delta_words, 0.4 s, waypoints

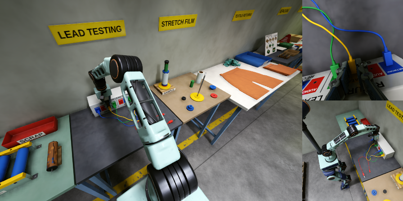R -320 610 589, -1 100 3, -86 1 -51, 16. Base. Camera 683, 0 68 73, 100 0 0

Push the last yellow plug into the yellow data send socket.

R right 1 near 2 tipnear 1 open 10 B500500500
